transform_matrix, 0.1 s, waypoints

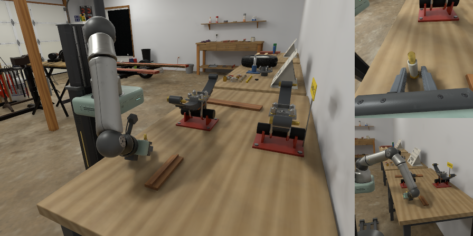R 411 -242 818, -10 84 -53, 99 11 0, 31. Base. Camera 829 -833 1216, -40 84 -37, 91 42 -3
matrix: -0.056 0.994 -0.096 0.411 0.525 0.111 0.844 -0.242 0.849 -0.003 -0.528 0.818; gripper: 0.031
base: 0.000 0.000 0.000

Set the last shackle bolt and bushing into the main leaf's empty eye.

matrix: -0.057 0.994 -0.094 0.411 0.528 0.110 0.842 -0.243 0.847 -0.002 -0.531 0.817
